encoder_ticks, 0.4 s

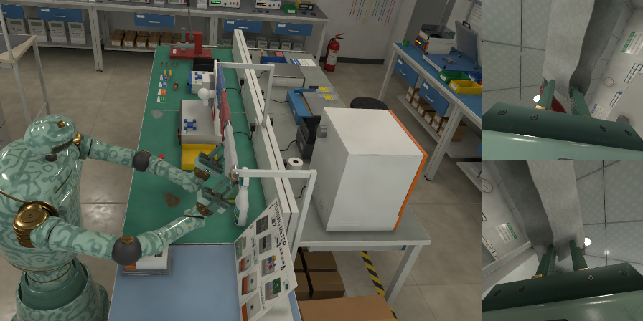R joints 101 23 -100 70 -35 -91 70, 726 -153 1237, 57 -1 82, -82 -2 57, 27. L joints 81 7 -64 62 -71 -69 51, 723 56 1232, 57 -1 82, 82 -1 -57, 29. Torso joints 246. Base. Camera 554 -1221 2107, 15 80 -58, 99 -12 9
3196,2314,914,2850,1652,1014,2842,27,2975,2124,1323,2749,1235,1268,2631,29,246,0,0,2048

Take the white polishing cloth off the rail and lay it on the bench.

3196,2313,914,2849,1653,1014,2841,17,2974,2125,1324,2752,1236,1268,2629,0,246,0,0,2048
